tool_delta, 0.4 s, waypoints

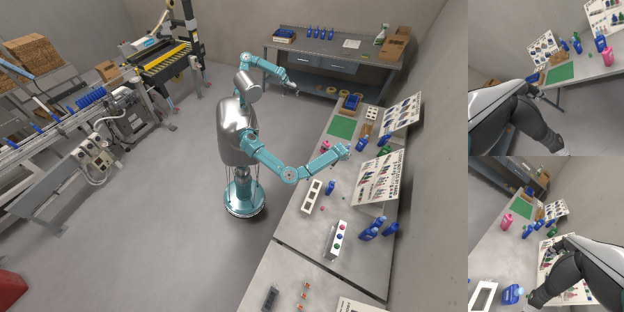R 561 980 717, 0 100 0, 84 0 54, 96, tips 15 -12 123, 21 106 124, 4 106 125. L 398 963 1422, 0 100 0, -100 0 -9, 96, tips 15 12 123, 21 -106 124, 4 -106 125. Base. Camera 1308, -6 77 63, 100 7 0

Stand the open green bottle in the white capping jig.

R501500500500499500500t500500500i500500500m500500500 L499500499500500500500 B621545524
